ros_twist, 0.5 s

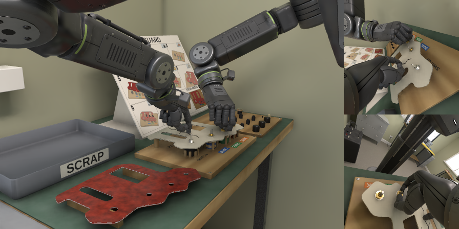R 445 -76 30, -7 2 -100, -94 32 7, 4, tips 15 27 90, 15 49 92, 5 37 54, -8 35 48, -19 34 44. L 474 58 35, 14 0 -99, -38 92 -5, 0, tips 27 -66 80, 24 -92 102, 5 -33 54, -8 -32 50, -19 -32 46. Base. Camera -68 461 273, 78 -57 -26, -59 -81 1

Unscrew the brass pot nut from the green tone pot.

right_twist: {linear: {x: 0.000, y: 0.000, z: 0.000}, angular: {x: 0.00, y: 0.00, z: 0.00}}
right_gripper: {position: 0.013}
right_thumb: {thumb_x: -0.002, thumb_y: -0.009, thumb_z: 0.000}
right_index: {index_x: -0.002, index_y: 0.014, index_z: 0.000}
right_middle: {middle_x: 0.000, middle_y: -0.003, middle_z: 0.008}
right_ring: {ring_x: 0.000, ring_y: 0.001, ring_z: 0.005}
right_little: {little_x: -0.001, little_y: 0.000, little_z: 0.002}
left_twist: {linear: {x: 0.000, y: 0.000, z: 0.000}, angular: {x: 0.00, y: 0.00, z: 0.00}}
left_gripper: {position: 0.000}
left_thumb: {thumb_x: 0.000, thumb_y: 0.000, thumb_z: 0.000}
left_index: {index_x: 0.002, index_y: 0.000, index_z: -0.001}
left_middle: {middle_x: 0.000, middle_y: 0.000, middle_z: 0.000}
left_ring: {ring_x: 0.000, ring_y: 0.000, ring_z: 0.000}
left_little: {little_x: 0.000, little_y: 0.000, little_z: 0.000}
cmd_vel: {linear: {x: 0.000, y: 0.000}, angular: {z: 0.000}}
